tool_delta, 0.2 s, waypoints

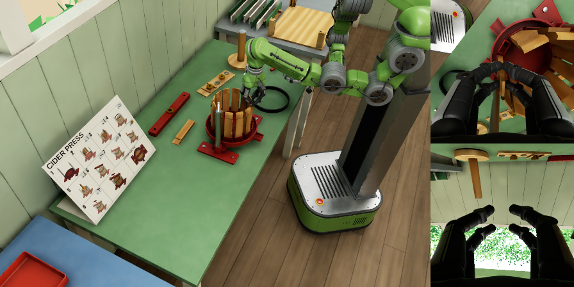R 354 1072 1482, -86 1 51, -51 1 -86, 23, tips 18 -20 146, 18 19 146, -18 19 146, -18 -20 146. L 159 1031 1208, -1 100 -1, -95 -1 -31, 0, tips 18 6 146, 18 -7 146, -18 -10 147, -18 10 147. Base. Camera 1228, 0 73 68, 100 0 0

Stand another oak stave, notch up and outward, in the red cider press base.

R500500500500500500496t500503499i500494499m500494499r500506499 L500500499500500501506t500508500i500493500m500496499r500503499 B501500500
